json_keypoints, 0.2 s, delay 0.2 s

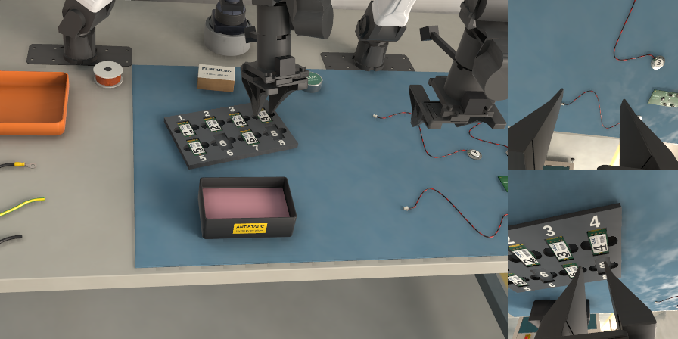R 278 30 41, 33 9 -94, -28 96 -1, 28. L 397 297 113, 1 2 -100, 2 100 2, 75. Camera 1193 -210 748, -72 19 -67, 14 98 13
{"right": {"points": [238.4, 19.2, 153.5, 284.5, 6.8, 40.8, 270.9, 53.0, 40.5]}, "left": {"points": [396.5, 294.1, 232.7, 398.5, 344.4, 113.9, 396.1, 249.4, 111.6]}}

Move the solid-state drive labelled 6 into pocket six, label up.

{"right": {"points": [280.1, -5.9, 156.5, 326.1, -17.3, 43.6, 312.8, 29.0, 43.8]}, "left": {"points": [396.5, 293.9, 232.7, 398.5, 344.2, 113.9, 396.1, 249.3, 111.6]}}
